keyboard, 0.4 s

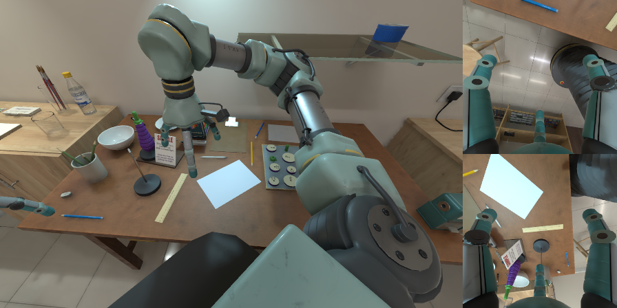R -101 296 334, 0 100 0, -75 0 -66, 142, tips 0 -82 147, 71 41 147, -71 41 147. L -449 337 127, 0 100 0, 75 0 66, 142, tips 0 82 147, 71 -41 147, -71 -41 147. Base. Head -41 43. Camera 547, 0 68 73, 100 0 0

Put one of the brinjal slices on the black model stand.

R> d43 f12 w11 q7 x19 thumb 0 12 0 index -11 -7 0 middle 11 -7 0
